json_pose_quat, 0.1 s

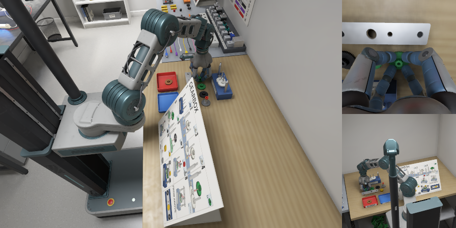R 561 287 872, 0 0 -100, 70 71 0, 23, tips 0 -21 158, 20 0 158, 0 21 158, -21 0 158. Base. Camera 372 -467 1553, 1 61 -80, 99 -9 -5
{"arm": {"position": [0.561, 0.287, 0.872], "rotation": [0.000, 0.381, 0.925, 0.000], "gripper": 0.023, "thumb": [0.000, -0.021, 0.158], "index": [0.020, 0.000, 0.158], "middle": [0.000, 0.021, 0.158], "ring": [-0.021, 0.000, 0.158]}, "base": [0.000, 0.000, 0.000]}

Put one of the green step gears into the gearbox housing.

{"arm": {"position": [0.561, 0.287, 0.877], "rotation": [0.000, 0.381, 0.925, -0.001], "gripper": 0.008, "thumb": [0.000, -0.012, 0.154], "index": [0.007, 0.000, 0.151], "middle": [0.000, 0.008, 0.151], "ring": [-0.007, 0.000, 0.151]}}
